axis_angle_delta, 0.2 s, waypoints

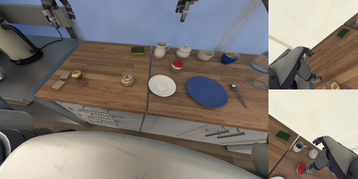R 623 -98 283, 0 0 -100, 100 2 0, 95, tips 15 -8 124, 24 101 125, 6 102 125, -10 40 66, -22 39 60. L 515 380 268, 0 0 -100, -100 0 0, 86, tips 15 3 124, 24 -99 125, 6 -97 125, -10 -40 66, -21 -39 60. Base. Camera 121 12 413, 55 10 -83, 17 -98 0

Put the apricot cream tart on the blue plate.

right position: -2.3 2.7 -1.4; rotation: 0.00 0.00 1.00 4.0; gripper: 9.4; thumb: 0.0 0.1 0.0; index: 0.0 -0.1 0.0; middle: 0.0 -0.2 0.0; ring: 0.0 0.1 0.0; little: 0.0 0.0 0.0
left position: -1.1 0.5 -1.2; rotation: 0.00 0.00 -1.00 1.5; gripper: 8.5; thumb: 0.0 -0.1 0.0; index: 0.0 0.1 0.0; middle: 0.1 0.0 0.0; ring: 0.0 0.0 0.0; little: 0.0 -0.1 -0.1
